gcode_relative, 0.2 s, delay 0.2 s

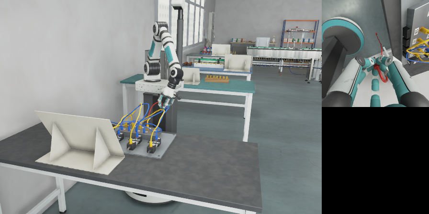R 402 258 964, 13 -35 -93, 34 -87 37, 10, tips 0 -11 145, 12 -4 146, 9 11 146, -7 10 146, -10 -3 146. Base. Camera 2033 1016 1499, -87 -41 -29, -43 90 1

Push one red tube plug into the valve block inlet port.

G91 G1 X40.9 Y7.1 Z-11.7 A0.0 B0.0 C0.0 S14.5
